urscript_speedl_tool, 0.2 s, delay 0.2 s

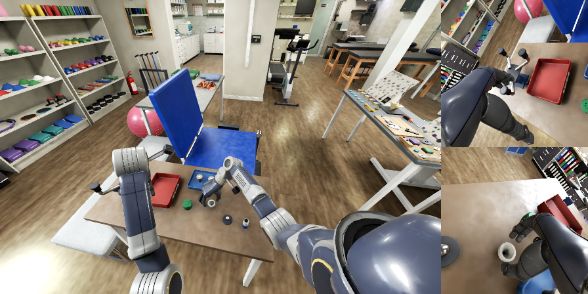R -46 720 427, 0 100 0, -94 0 -33, 47, tips 15 15 124, 24 77 125, 6 77 125, -10 40 66, -22 39 60. L -274 478 362, 0 100 0, 65 0 -76, 96, tips 15 12 123, 21 -106 124, 4 -106 125, -13 -107 122, -28 -104 102. Base. Camera 1556, 0 65 76, 100 0 0

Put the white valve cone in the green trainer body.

speedl(in_tool([0.001, -0.001, 0.015, 0.00, 0.00, 0.00]), a=5) # right
rq_move(166) # right
set_thumb([0.000, 0.012, 0.000]) # right
set_index([0.000, -0.016, 0.000]) # right
set_middle([0.000, -0.016, 0.000]) # right
set_ring([0.000, 0.000, 0.000]) # right
set_little([0.000, 0.000, 0.000]) # right
speedl(in_tool([0.000, 0.000, 0.000, 0.00, 0.00, 0.00]), a=5) # left
rq_move(0) # left
set_thumb([0.000, 0.000, 0.000]) # left
set_index([0.000, 0.000, 0.000]) # left
set_middle([0.000, 0.000, 0.000]) # left
set_ring([0.000, 0.000, 0.000]) # left
set_little([0.000, 0.000, 0.000]) # left
set_base([0.000, 0.000, 0.00])
